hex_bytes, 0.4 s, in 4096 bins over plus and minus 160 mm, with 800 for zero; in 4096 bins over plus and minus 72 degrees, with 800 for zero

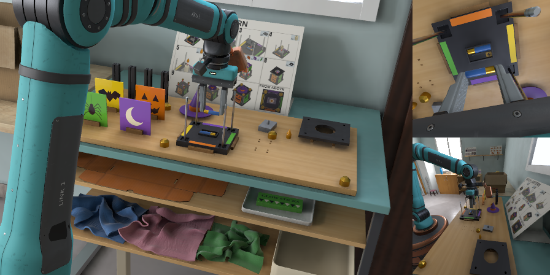R 50 501 1204, 0 100 -1, -96 0 28, 43. Camera 607, 3 44 90, 100 -7 0

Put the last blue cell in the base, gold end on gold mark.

806804933800800800A97
